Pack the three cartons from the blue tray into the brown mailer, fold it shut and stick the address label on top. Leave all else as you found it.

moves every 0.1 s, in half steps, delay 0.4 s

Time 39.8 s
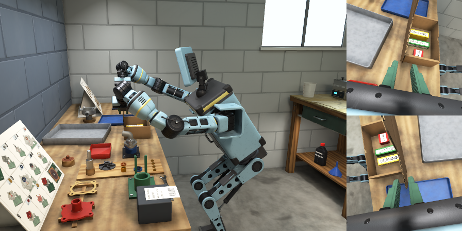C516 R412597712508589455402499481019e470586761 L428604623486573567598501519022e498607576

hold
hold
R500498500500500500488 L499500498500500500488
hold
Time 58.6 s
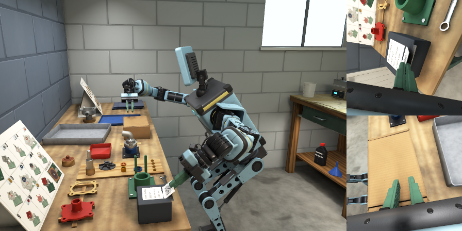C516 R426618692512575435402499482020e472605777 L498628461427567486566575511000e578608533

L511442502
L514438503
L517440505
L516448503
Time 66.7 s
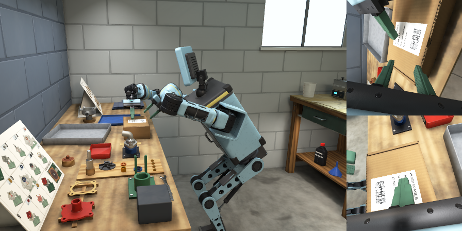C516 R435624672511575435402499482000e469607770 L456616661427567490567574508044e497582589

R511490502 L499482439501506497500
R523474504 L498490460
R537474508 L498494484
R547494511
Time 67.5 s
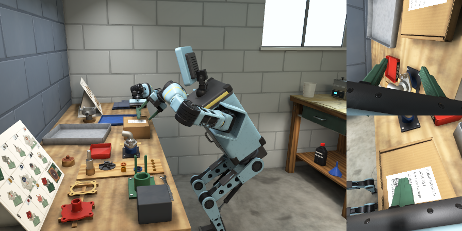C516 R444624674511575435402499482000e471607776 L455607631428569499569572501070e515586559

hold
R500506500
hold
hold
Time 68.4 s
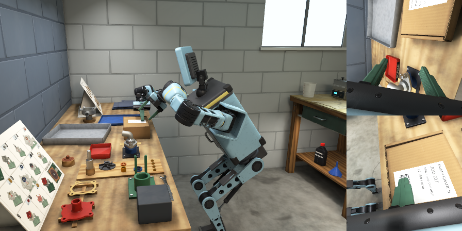C516 R449628675511575435402499482000e473609779 L455607631428569498569572501070e515586559

R474462597498534501525
R474466592498532501500
R478470585498530501512
R484476566498522501500
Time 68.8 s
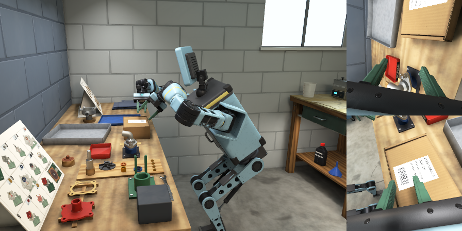C516 R445615688502574433400499497044e477604786 L455607631428569498569572501070e515586559

R488484543500514500500
R492492520499508498500
R498498505
R500500500500500500500
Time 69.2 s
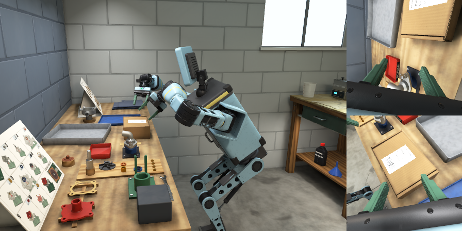C516 R440608707485572433402499521070e489603799 L455607631428569498569572501070e515586559

hold
hold
hold
hold
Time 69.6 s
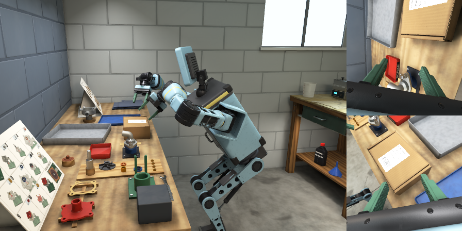C516 R439606711482572433403500525070e492602802 L455607630428569498569572501070e515586559

hold
hold
hold
hold
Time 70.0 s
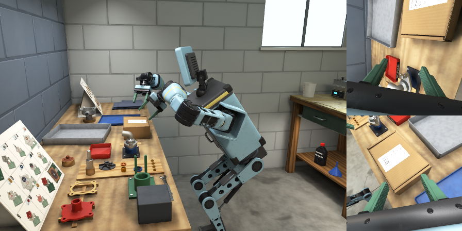C516 R439606711482572433403499525070e491602802 L455607631428569498569572501070e515586559

hold
hold
hold
hold
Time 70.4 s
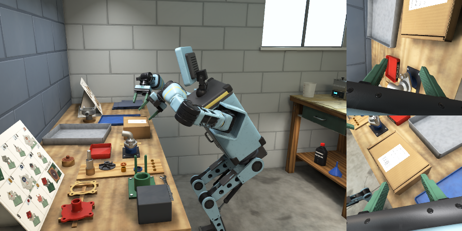C516 R439606711482572433403499525070e491602802 L455607631428569498569572501070e515586559

done
